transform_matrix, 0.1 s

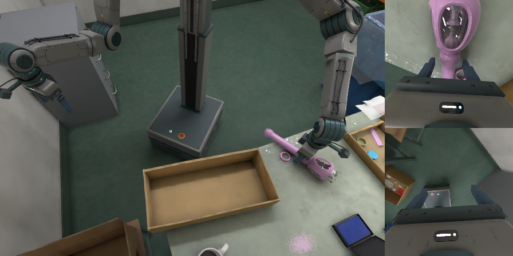R 600 -239 941, 0 0 -100, 0 -100 0, 110. L 315 674 778, -4 5 -100, 92 -38 -6, 68. Camera 812 396 1525, -48 -21 -85, -42 91 2
right matrix: 1.000 0.000 -0.002 0.600 0.000 -1.000 -0.002 -0.239 -0.002 0.002 -1.000 0.941; gripper: 0.110
left matrix: 0.380 0.924 -0.041 0.315 0.925 -0.378 0.046 0.674 0.027 -0.055 -0.998 0.778; gripper: 0.068

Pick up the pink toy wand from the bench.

right matrix: 1.000 0.000 -0.001 0.600 0.000 -1.000 -0.001 -0.239 -0.001 0.001 -1.000 0.941
left matrix: 0.379 0.925 -0.041 0.314 0.925 -0.377 0.047 0.674 0.028 -0.056 -0.998 0.778; gripper: 0.028
